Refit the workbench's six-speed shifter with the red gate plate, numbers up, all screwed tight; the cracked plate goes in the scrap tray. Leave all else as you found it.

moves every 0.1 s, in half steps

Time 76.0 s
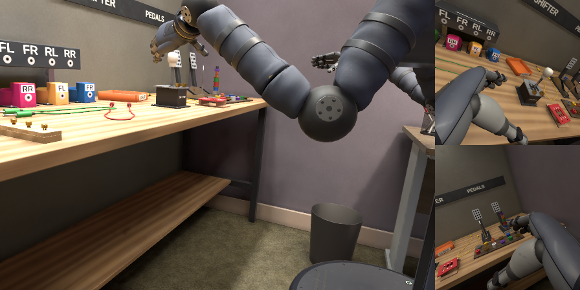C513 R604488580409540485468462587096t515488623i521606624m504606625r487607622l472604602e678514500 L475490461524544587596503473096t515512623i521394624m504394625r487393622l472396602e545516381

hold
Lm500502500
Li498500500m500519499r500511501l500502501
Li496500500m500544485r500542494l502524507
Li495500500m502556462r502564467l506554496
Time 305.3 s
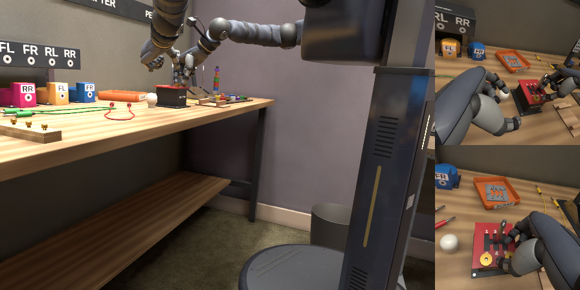C513 R465512532474594478435500576014t515525625i515566625m507544574r490541566l479539560e563465567 L461500490533557575592500460029t515484624i515422625m506457574r490460566l479461560e487450370

R535500486t501502500 L502498501
R528498522t499500500 L504496501
R530500527e528494528
R536502524t498499500 L501500503
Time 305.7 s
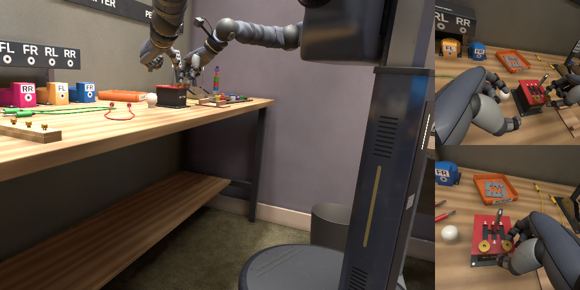C513 R472513531474594478435500576015t516528625i515572626m507544574r490541566l479539560e567465571 L460500490533557575592500460029t515484624i515422625m506457574r490460566l479461560e487450370

R509500531i499492499
R473498541
R466500515i500498500
R473500481i500501500 L496502499
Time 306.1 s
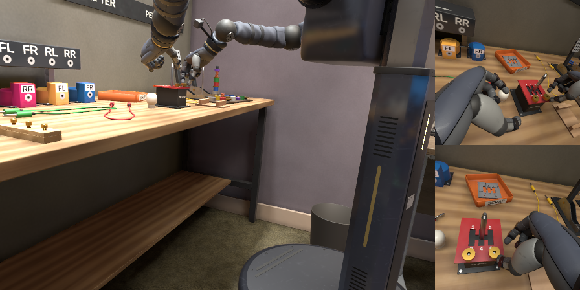C513 R470513537475594478435500576012t513527625i515565625m507544574r490541566l479539560e568465571 L461500490533557575592500460029t515484624i515422625m506457574r490460566l479461560e487450370

R471500474e471498474
R466500478t506502500e471494474
R493500469t507506499e484498485
R527502459t505506499e502504501
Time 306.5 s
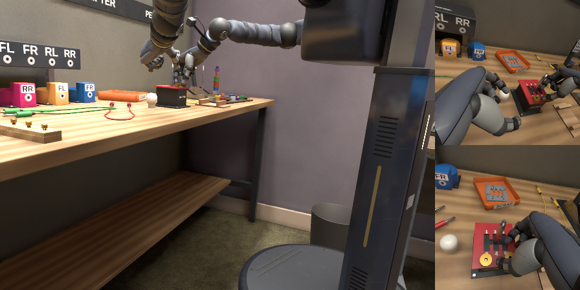C513 R466513530475594478435500576013t515526625i515566625m507544575r490541566l479539560e563465567 L460500490533557575592500460029t515484624i515422625m506457574r490460566l479461560e487450370

R534500485t501502499
R528498522t499500500
R530500527t498499500
R536502523i499495499
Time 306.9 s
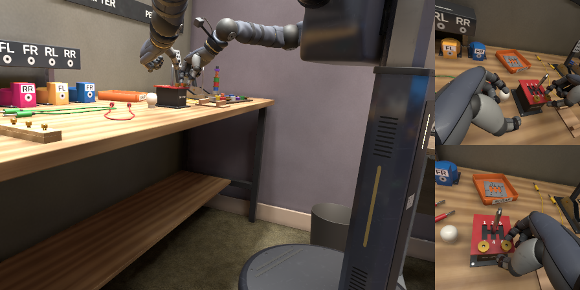C513 R472513531474594478435500576015t516528624i515572626m507544575r490541566l479539560e567465571 L460500490533557575592500460029t515484624i515422625m506457574r490460566l479461560e487450370

R507500531i500493499 L504498501
R473498541i500493499e499490502
R466500515i500498500
R473500481i500501500
